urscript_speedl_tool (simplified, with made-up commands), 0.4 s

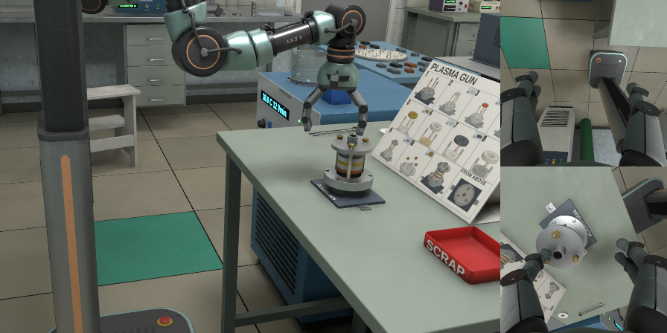R 204 390 1241, 0 100 0, -98 0 21, 98, tips 0 -59 146, 12 56 147, -12 56 146. L -149 329 1730, 0 100 0, 30 0 -95, 126, tips 0 75 145, 12 -74 147, -12 -74 147. Base. Camera 554, 2 37 93, 100 -4 0

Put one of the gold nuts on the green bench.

right: speedl(in_tool([0.056, -0.061, -0.003, 0.00, 0.00, 1.15]), a=5)
right: rq_move(75)
right: set_thumb([0.000, 0.005, 0.003])
right: set_index([0.000, -0.008, 0.000])
right: set_middle([0.000, -0.009, -0.001])
left: speedl(in_tool([0.000, 0.002, 0.000, 0.00, 0.00, 0.00]), a=5)
left: rq_move(0)
left: set_thumb([0.000, 0.000, 0.000])
left: set_index([0.000, 0.000, 0.000])
left: set_middle([0.000, 0.000, 0.000])
set_base([0.000, 0.000, 0.000])
